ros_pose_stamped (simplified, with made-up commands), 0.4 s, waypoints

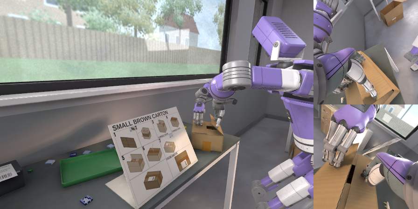R 485 -44 118, -7 15 -99, 8 99 15, 0, tips 13 43 121, 23 50 126, 3 50 124, -13 51 122. L 379 -7 147, 9 3 -100, 9 99 4, 96, tips 16 13 122, 21 -105 124, 4 -106 125, -11 -109 121. Base. Camera 384 1050 477, 34 -92 -22, -94 -35 2
right_pose: {position: {x: 0.4845, y: -0.0445, z: 0.1185}, orientation: {x: -0.038, y: -0.996, z: -0.075, w: 0.036}}
right_gripper: {position: 0.0000}
right_thumb: {thumb_x: 0.0133, thumb_y: 0.0433, thumb_z: 0.1208}
right_index: {index_x: 0.0232, index_y: 0.0501, index_z: 0.1257}
right_middle: {middle_x: 0.0030, middle_y: 0.0498, middle_z: 0.1241}
right_ring: {ring_x: -0.0127, ring_y: 0.0507, ring_z: 0.1215}
left_pose: {position: {x: 0.3788, y: -0.0072, z: 0.1472}, orientation: {x: 0.048, y: 0.998, z: 0.017, w: 0.043}}
left_gripper: {position: 0.0960}
left_thumb: {thumb_x: 0.0164, thumb_y: 0.0132, thumb_z: 0.1222}
left_index: {index_x: 0.0208, index_y: -0.1055, index_z: 0.1242}
left_middle: {middle_x: 0.0042, middle_y: -0.1062, middle_z: 0.1252}
left_ring: {ring_x: -0.0106, ring_y: -0.1094, ring_z: 0.1210}
base: {forward: 0.0000, left: 0.0000, turn_left: 0.000}

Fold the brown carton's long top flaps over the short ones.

right_pose: {position: {x: 0.4830, y: -0.0460, z: 0.1120}, orientation: {x: -0.038, y: -0.996, z: -0.072, w: 0.042}}
right_thumb: {thumb_x: 0.0136, thumb_y: 0.0427, thumb_z: 0.1210}
right_index: {index_x: 0.0224, index_y: 0.0501, index_z: 0.1257}
right_middle: {middle_x: 0.0024, middle_y: 0.0518, middle_z: 0.1263}
right_ring: {ring_x: -0.0120, ring_y: 0.0512, ring_z: 0.1219}
left_pose: {position: {x: 0.3956, y: -0.0043, z: 0.1145}, orientation: {x: 0.049, y: 0.996, z: 0.026, w: 0.067}}
left_thumb: {thumb_x: 0.0144, thumb_y: 0.0119, thumb_z: 0.1233}
left_index: {index_x: 0.0207, index_y: -0.1045, index_z: 0.1241}
left_middle: {middle_x: 0.0042, middle_y: -0.1054, middle_z: 0.1252}
left_ring: {ring_x: -0.0128, ring_y: -0.1069, ring_z: 0.1221}
base: {forward: 0.0000, left: 0.0003, turn_left: 0.000}
